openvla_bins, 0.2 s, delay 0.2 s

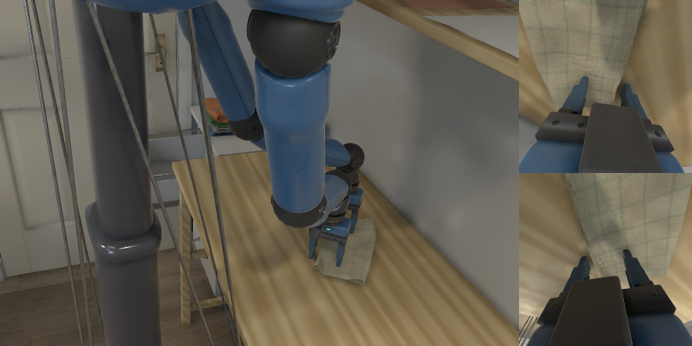R 175 220 1331, -4 86 51, 93 22 -30, 62. L 233 149 1454, -4 86 51, -93 -22 30, 61. Base. Camera 1665, 7 -85 -52

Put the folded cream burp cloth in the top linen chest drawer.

131 129 127 127 129 127 99 131 129 127 127 129 127 102 128 128 128
